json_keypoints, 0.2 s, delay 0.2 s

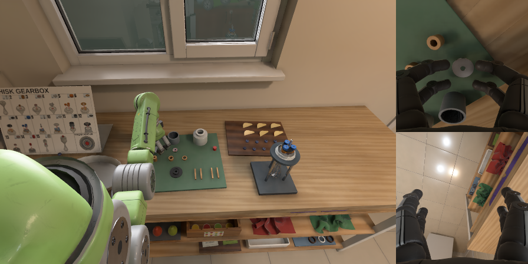R 473 -424 186, 0 0 -100, 64 77 0, 126, tips 18 -74 147, 18 74 147, -18 74 147, -18 -74 147. L 510 465 24, 0 -1 -100, 23 97 -1, 36, tips 19 26 131, 18 -26 131, -18 -26 131, -18 26 131. Base. Head 28 46. Camera 105 39 703, 61 33 -72, 47 -88 0
{"right": {"points": [473.3, -424.2, 305.8, 426.6, -480.4, 185.8, 520.2, -368.2, 185.8], "thumb": [18.4, -73.8, 146.7], "index": [18.4, 73.7, 146.7], "middle": [-18.4, 73.7, 146.7], "ring": [-18.4, -73.7, 146.7]}, "left": {"points": [510.1, 466.1, 143.9, 516.0, 492.2, 23.6, 503.3, 437.6, 24.2], "thumb": [18.7, 26.3, 130.7], "index": [18.4, -25.7, 130.7], "middle": [-18.4, -25.8, 130.6], "ring": [-18.4, 25.6, 130.5]}, "base": [0.0, 0.0, 0.000], "head": [0.489, 0.799]}

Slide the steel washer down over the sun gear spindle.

{"right": {"points": [473.4, -424.8, 305.5, 426.6, -480.8, 185.5, 520.3, -368.7, 185.5]}, "left": {"points": [511.1, 466.5, 139.4, 517.2, 493.6, 19.4, 504.5, 439.3, 19.4], "thumb": [18.3, 26.1, 130.7], "index": [18.4, -25.6, 130.6], "middle": [-18.4, -25.6, 130.5], "ring": [-18.4, 25.7, 130.4]}}
